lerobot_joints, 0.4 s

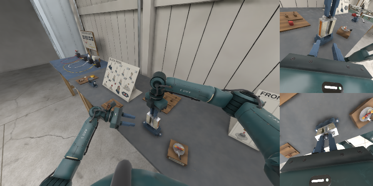R joints 74 37 -75 105 -101 98 128, 443 -137 147, 0 0 -100, -89 -46 0, 16. L joints 24 7 -18 83 -98 85 -75, 452 -20 91, -12 -93 -34, -99 14 -2, 40. Torso joints 447. Base. Camera 115 -12 549, 79 -11 -60, -14 -99 0
{"right_j1.pos": 73.9, "right_j2.pos": 36.8, "right_j3.pos": -74.8, "right_j4.pos": 104.6, "right_j5.pos": -101.1, "right_j6.pos": 98.3, "right_j7.pos": 127.8, "right_grip.pos": 14, "left_j1.pos": 24.1, "left_j2.pos": 6.6, "left_j3.pos": -18.1, "left_j4.pos": 82.7, "left_j5.pos": -98.0, "left_j6.pos": 85.3, "left_j7.pos": -75.0, "left_grip.pos": 37, "t1.pos": 446.9, "forward.pos": 0.0, "left.pos": 0.0, "turn_left.pos": 0.0}

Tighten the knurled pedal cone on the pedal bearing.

{"right_j1.pos": 73.9, "right_j2.pos": 36.8, "right_j3.pos": -74.7, "right_j4.pos": 104.6, "right_j5.pos": -101.1, "right_j6.pos": 98.3, "right_j7.pos": 127.8, "right_grip.pos": 28, "left_j1.pos": 24.1, "left_j2.pos": 6.6, "left_j3.pos": -18.1, "left_j4.pos": 82.7, "left_j5.pos": -98.0, "left_j6.pos": 85.3, "left_j7.pos": -75.0, "left_grip.pos": 37, "t1.pos": 446.9, "forward.pos": 0.0, "left.pos": 0.0, "turn_left.pos": 0.0}
